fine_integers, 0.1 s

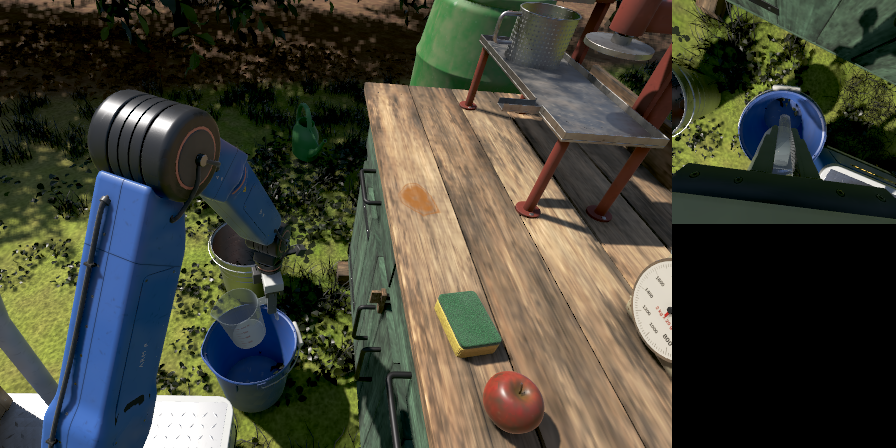R 498 463 416, 1 0 -100, 27 -96 0, 22. Camera 572 -263 1392, 8 74 -67, 100 -3 9
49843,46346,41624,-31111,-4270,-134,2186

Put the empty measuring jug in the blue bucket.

49994,46285,39360,-31123,-4264,-76,0
